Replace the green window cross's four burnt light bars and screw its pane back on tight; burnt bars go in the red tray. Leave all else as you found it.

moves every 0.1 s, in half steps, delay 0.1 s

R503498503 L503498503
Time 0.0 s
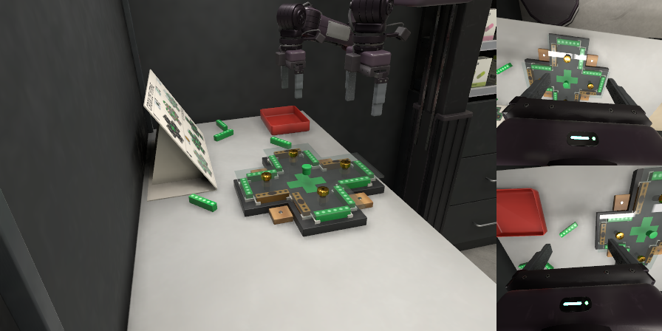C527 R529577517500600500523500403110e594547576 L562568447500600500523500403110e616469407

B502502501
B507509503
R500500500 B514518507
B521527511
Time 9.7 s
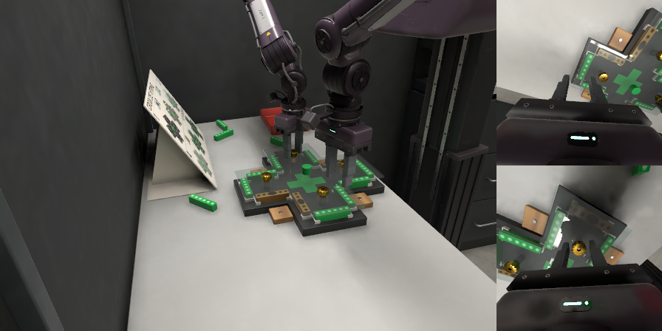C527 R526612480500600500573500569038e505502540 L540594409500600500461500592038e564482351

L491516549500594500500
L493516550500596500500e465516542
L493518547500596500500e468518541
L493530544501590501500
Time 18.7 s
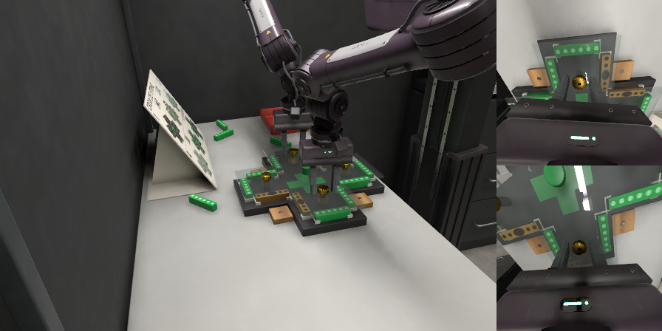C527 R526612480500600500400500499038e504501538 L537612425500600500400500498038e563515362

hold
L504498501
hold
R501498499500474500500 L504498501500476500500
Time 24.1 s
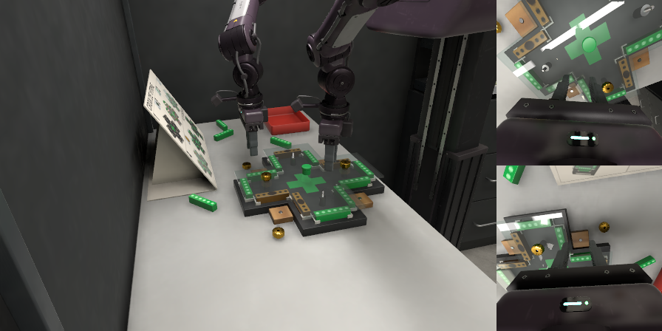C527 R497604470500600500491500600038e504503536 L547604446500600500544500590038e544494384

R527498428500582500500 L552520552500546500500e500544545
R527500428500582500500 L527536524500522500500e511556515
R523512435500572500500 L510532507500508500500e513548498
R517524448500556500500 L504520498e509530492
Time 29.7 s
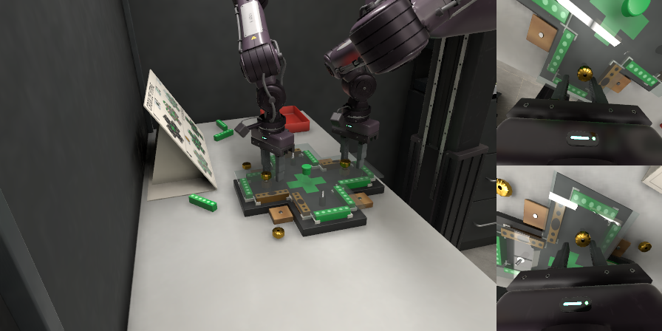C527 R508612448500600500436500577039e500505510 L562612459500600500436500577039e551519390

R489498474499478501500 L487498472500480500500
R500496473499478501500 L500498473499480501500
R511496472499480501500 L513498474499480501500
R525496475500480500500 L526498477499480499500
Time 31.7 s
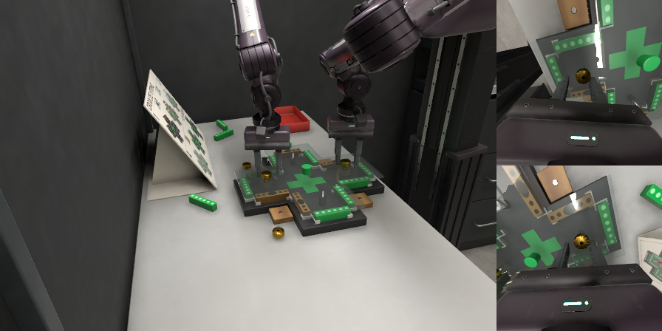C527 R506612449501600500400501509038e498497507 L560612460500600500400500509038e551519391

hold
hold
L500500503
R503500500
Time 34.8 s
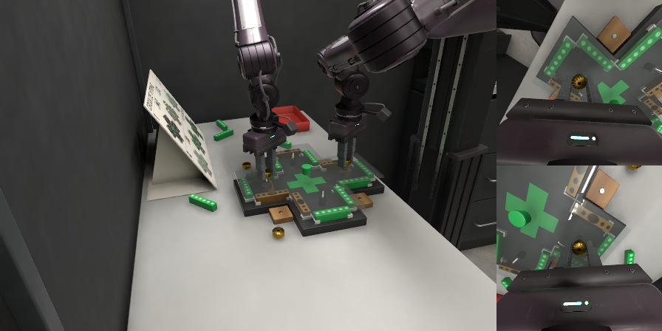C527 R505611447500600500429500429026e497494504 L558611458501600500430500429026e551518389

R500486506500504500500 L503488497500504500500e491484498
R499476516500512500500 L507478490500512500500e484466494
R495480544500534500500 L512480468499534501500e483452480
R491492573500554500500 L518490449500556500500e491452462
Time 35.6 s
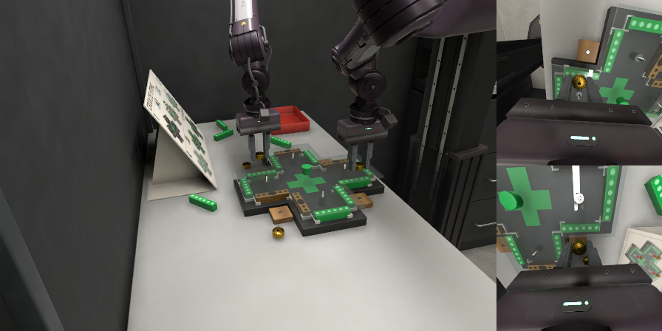C527 R501607470500600500402500482026e499492526 L564607443500600500401500483026e549507379

R486498597500574500500 L526500429500580500500
R486498597500574500500 L526502429500580500500e532476435
R488500597500574500500 L524508431500578500500e558504415
R488506594501572501500 L525516433500574500500e579526412
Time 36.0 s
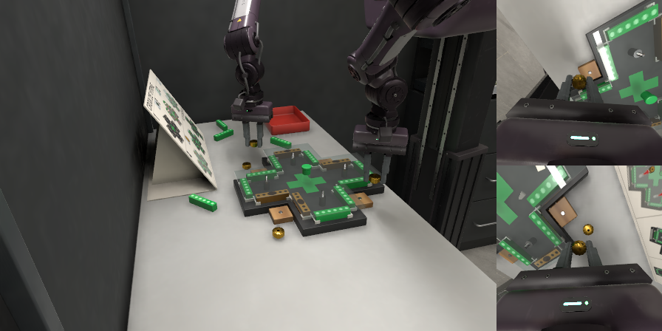C527 R497608492500600499407500538026e507492547 L569608427500600500409500542026e553500366

R490526574501558501500 L518536449500554500500e573538436
R494550551500542500500 L512556468500532500500e563550463
R496564529501522499500 L506562487500516500500e551556482
R498566509 L500556497e544552493
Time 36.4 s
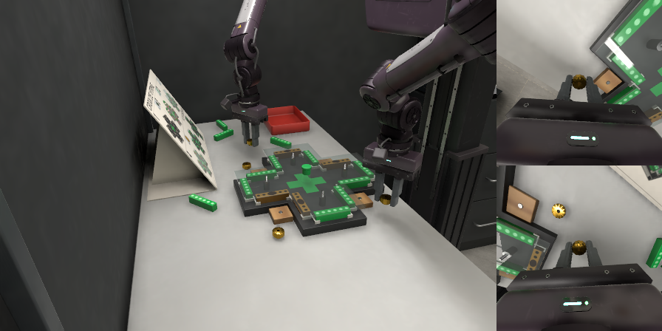C527 R495616506500600500430500571026e514493557 L572617417501600500429501570026e569508352

R501550499 L501540499e525534499
R504530498499500501511 L503526500500500503511
R504510498
R503500500 L504502501
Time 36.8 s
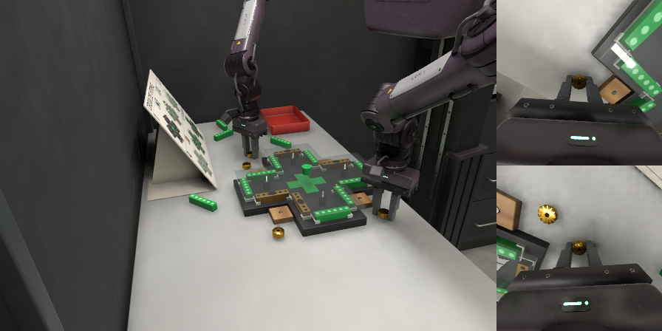C527 R495626507501600500430500572026e512499553 L572625418500600500430500571026e575517352

hold
hold
hold
hold
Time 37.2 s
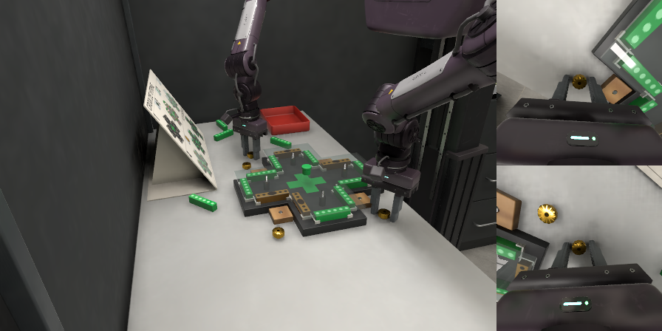C527 R495625507500600500430500572037e512499553 L572625418500600500430500571037e575517352

L501498499
hold
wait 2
R501474499 L503476500
R501448499 L503450500
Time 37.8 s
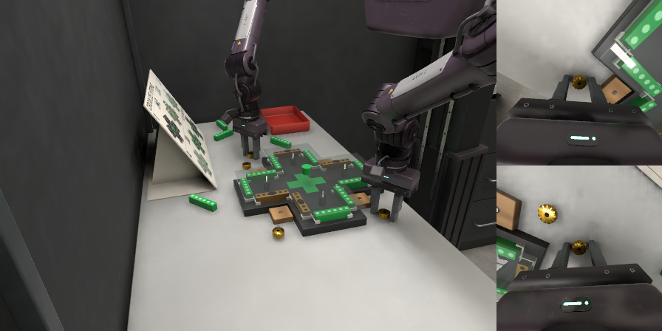C527 R495625507500600500430500571037e512499553 L572625418500600500430500571037e575517352

R503430500 L501430501
R504422501 L497422503500502500503
R506420500500506500500e516466525 L480430520500510500500e464468513
R506426500500514500500 L457448539500520500500
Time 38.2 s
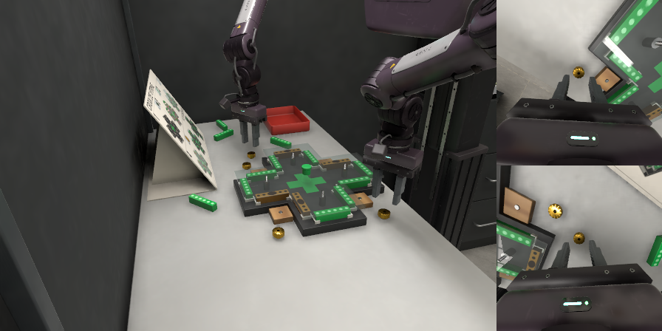C527 R495612507500600500430500572037e516493559 L571611418499600500430500572037e574511349

R509448502501532499500 L437470556499526499500
R516474503501548499500 L427490564499530499500
R514490502500534500500 L423498568500532500500
R507496501500512500500 L423498568500532500500
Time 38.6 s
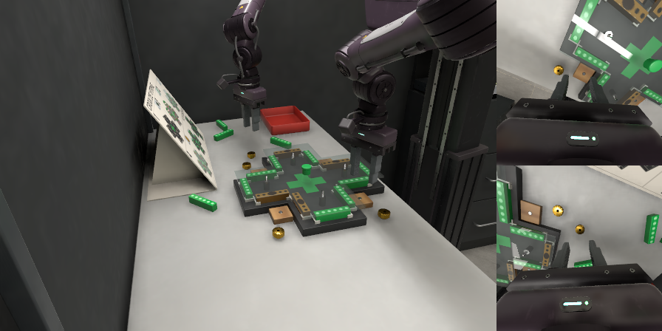C527 R497600507500600500448500586037e520488564 L558604429500600499445500583040e561509361

L426498568500532500500
L426500565501532501500
L427504564501532501500e462488576
L434508559501528501500
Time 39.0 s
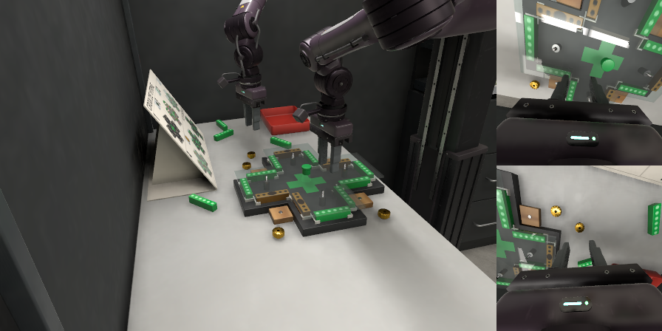C527 R497600507500600500453500588037e520489565 L541604444500600500467501594040e550508377

L460522536501518501500
L487532512
L501528499
L505518497
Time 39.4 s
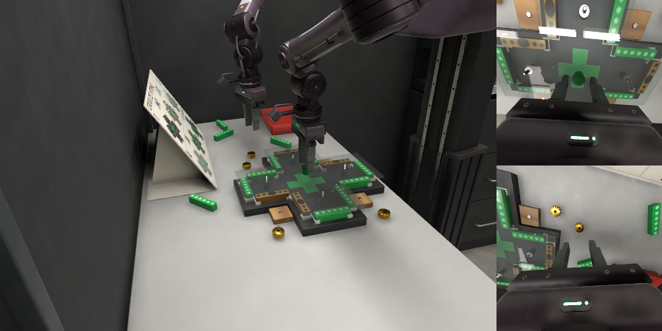C527 R497600507500600500453500588037e520489565 L531609453500600500481500598040e546508388

L504512498
L503510500
L503506500
hold
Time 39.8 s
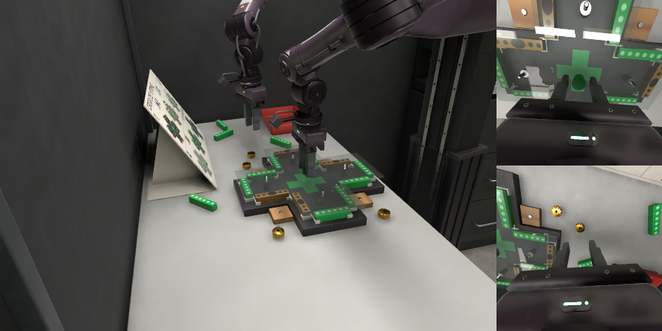C527 R497600507500600500453500588037e520489564 L531612453500600500480500598040e547510388

hold
hold
L501498499500500500460
hold
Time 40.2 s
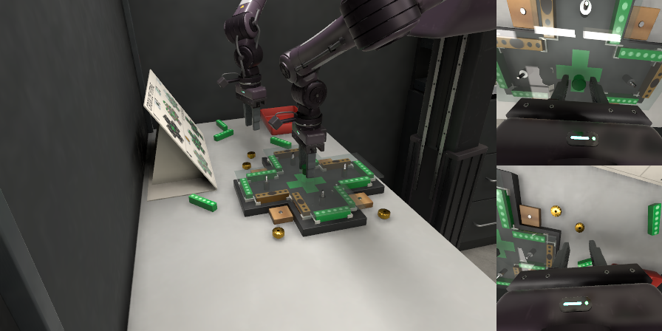C527 R497600507500600500453500588037e520489565 L531613453500600500480500598040e547510388

hold
hold
hold
hold
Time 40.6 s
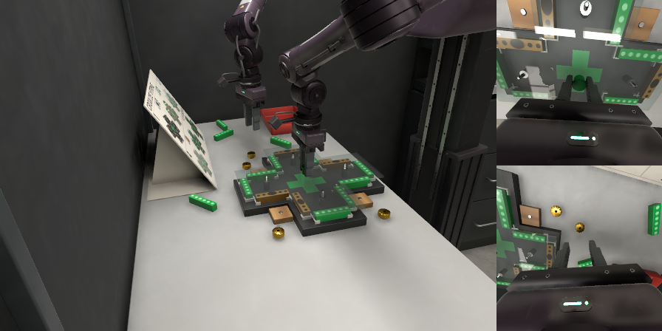C527 R497600507500600500453500588037e520489565 L531613453500600500480500598025e547510388

R503498500500500500496 L503492500
L503480500
R514500494501504501500 L503466500
R533502481501510501500 L503458497
R556506470500516500500 L508460473
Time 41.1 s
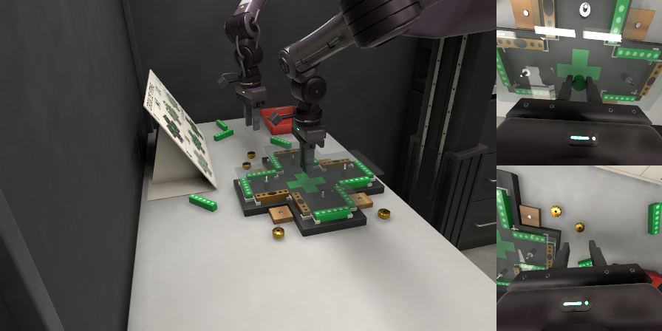C527 R498600507500600500454500589037e520489564 L531609453500600500480500598025e547509388

R574510462500524500500 L516476434
R584512454500526500500 L522490404
R585514453500526500500e473520465 L525496394
R572528462500522500500 L524498392
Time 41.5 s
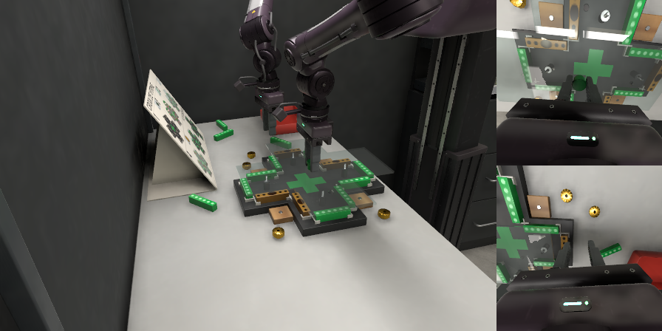C527 R512602499500600500469500595033e517492561 L534604441500600500480500598025e550505375

R545550476500514500500 L522498394
R524560492500508500500 L524496395e554470425
R510552498 L523496397
R504540501 L525496394
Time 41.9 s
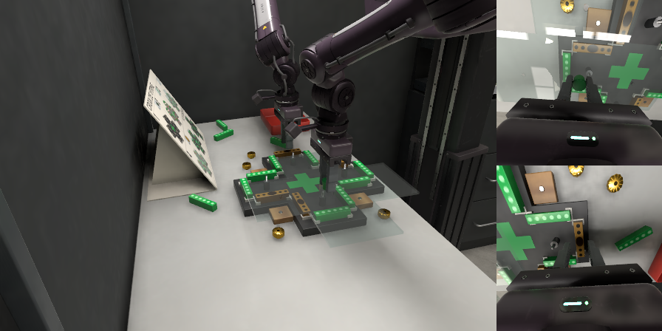C527 R523612493500600501480500598033e512499553 L538604417500600500481499598025e561499356

R503528500 L527496392
R503516500500500500476 L524496392
R503506500 L524498392
L525498394497498500500e570474464
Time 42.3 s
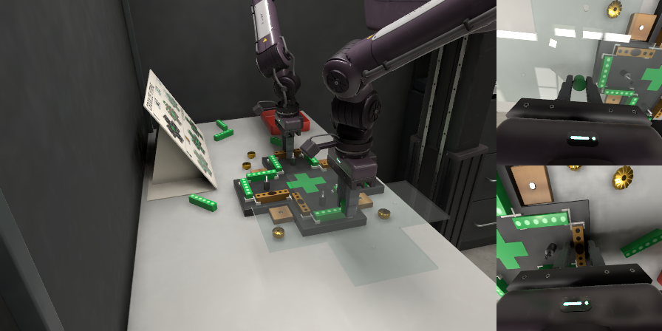C527 R523619493500600500481500598033e511502551 L543604393500600500481499598025e578494342

L524496395
L521500398e574492475
L523512400e566506484
L521528417
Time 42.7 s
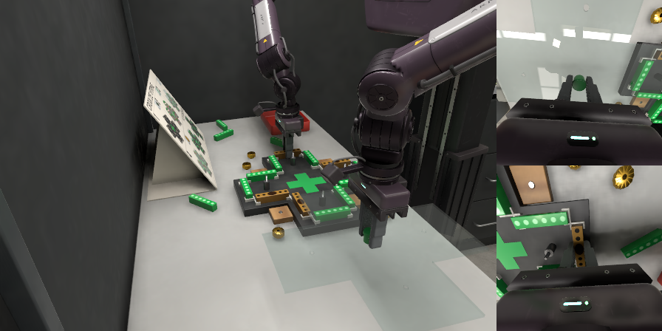C527 R523619493500600500481500598017e511502551 L548605370500600500480500598025e595490334

L512542444
L508548470
L504548490
L503534500
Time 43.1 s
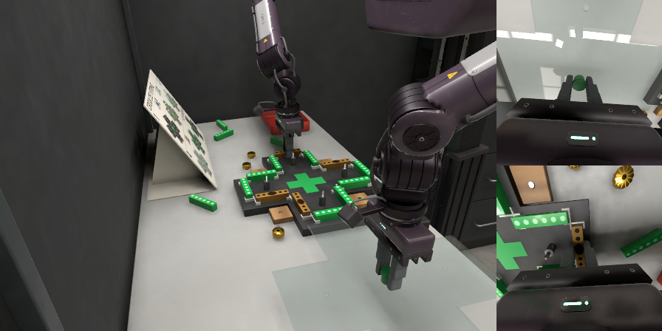C527 R523619493500600501481499598017e511502551 L551614356500600500480500598025e600493333

L501512501
hold
hold
hold
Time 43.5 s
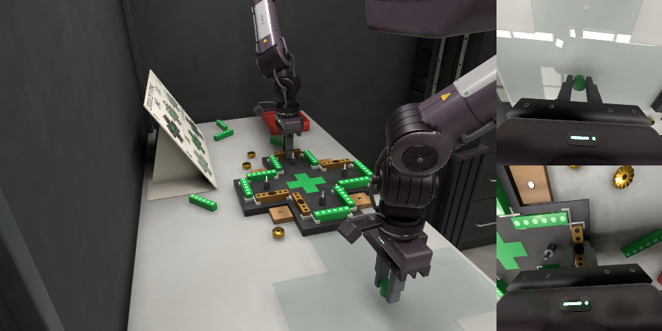C527 R523619493500600501481499598017e511502551 L551619356500600499480501598025e598496334

hold
L501496501
hold
L502496504
hold
L501496501
hold
R501486499
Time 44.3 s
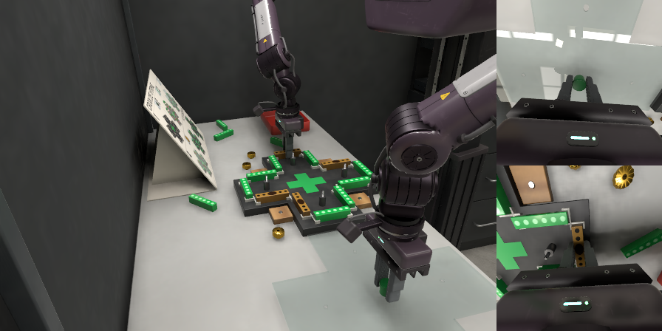C527 R523619493500600501481499598017e511502551 L551619356500600499480501598025e598496334

R501464499
R503442505
R503430521
R503440545
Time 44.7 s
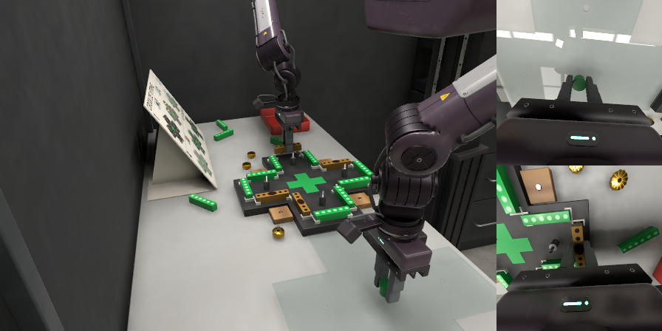C527 R523612493500600500481500598017e513499554 L550619356500600499480501598025e598496334

R503466581
R506488602
R506498607
R505500609
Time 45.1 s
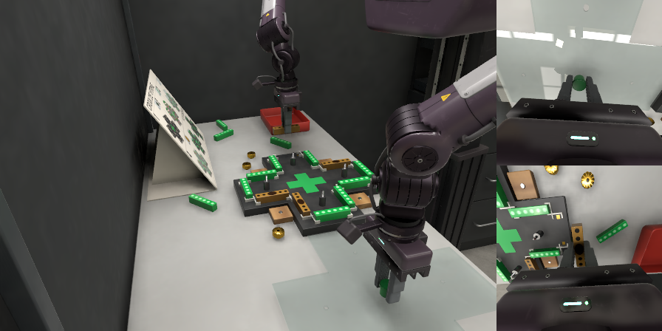C527 R524604508500600500481500598017e527491570 L551619356500600499480501598025e598496334

R504500606
R504500603500502500500
R503500605
R504498606
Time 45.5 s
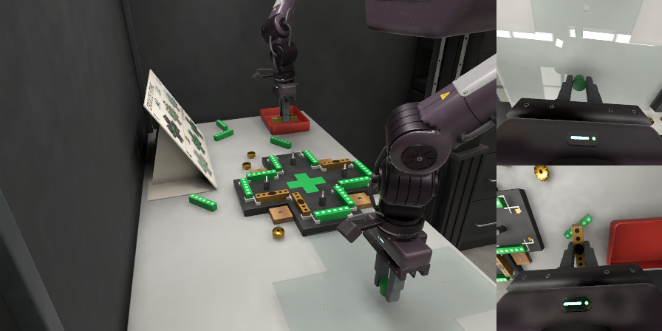C527 R525604531500600500481500598017e549484582 L551619356500600499480501598025e598496334

R504498606
R504500606e556480507
R504500603501502501500e550484504
R504498603e537488501
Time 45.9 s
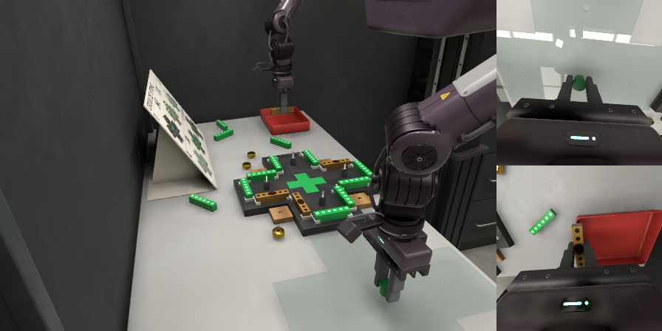C527 R525604555501600500481500598017e565478585 L551619356500600499480501598025e598496334

R506498604e527488500
R504500603e514492499
R504504603e506496500
R505524585
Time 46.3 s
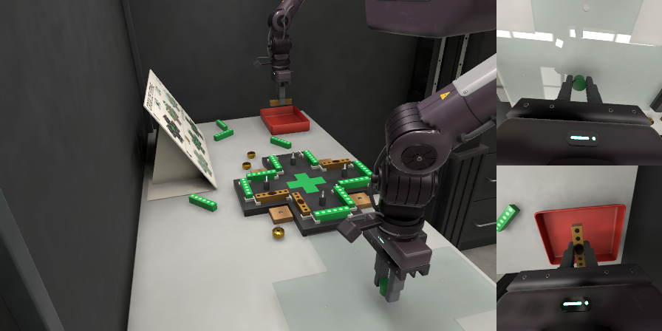C527 R526604577500600500482500598017e571475585 L550619356500600499480501598025e598496334

R503552554500502500500
R502568528e426524496
R501568511e413522489
R503556500e430522488
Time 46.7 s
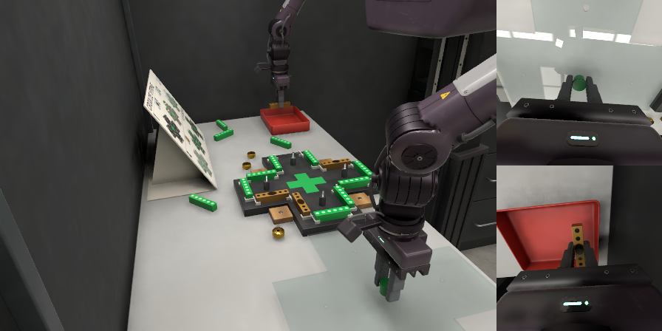C527 R526614591500600500483500599017e562478585 L551619357500600499480501598025e598496334

R503538497e453520490
R504520498499500501510
R506506500
hold
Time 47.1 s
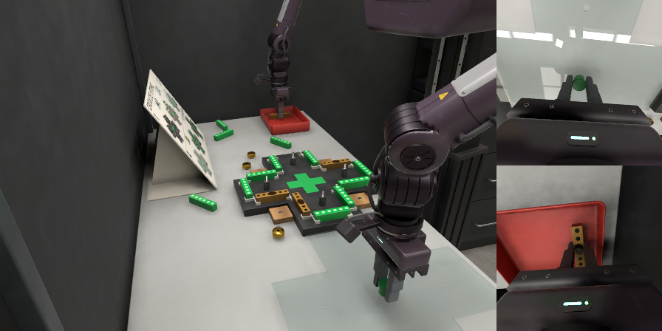C527 R526624591500600500483500599017e551482582 L550619357500600499480501598025e598496334

hold
hold
hold
hold
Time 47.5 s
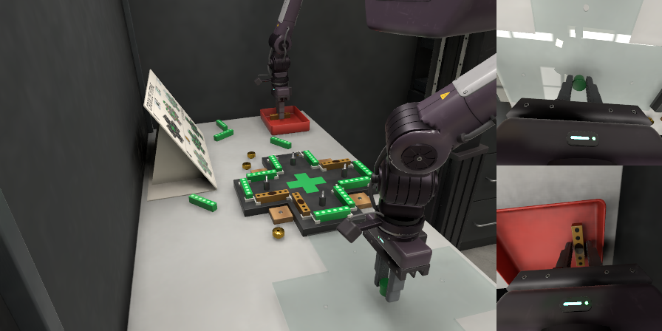C527 R527624591500600499483501599027e551483582 L551619357500600499480501598025e598496334

hold
R503474500e516482503 Le500500500
R503448500e534462507
R501428499e551456508
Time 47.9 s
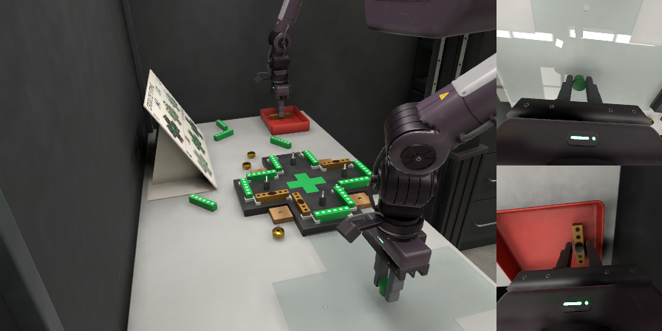C527 R526620591500600499483501599027e552481583 L550619357500600499480501598025e598496334

R494420492500496500515e558460507
R469434475500490500500
R442458456500484500500
R423480445500478500500
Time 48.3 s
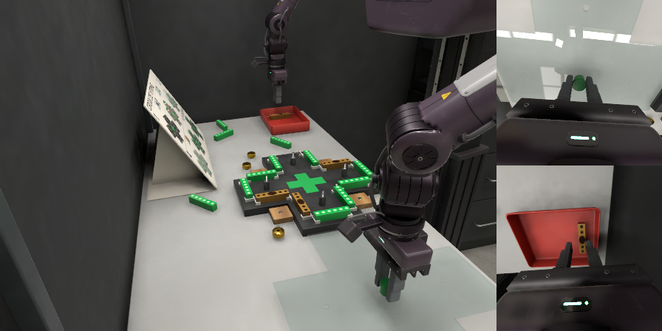C527 R522605587500600500478500598027e563472584 L551619357500600499480501598025e598496334

R416496438501476499500
R414500437500476500500
R416498438500476500500
R419498438500476500500
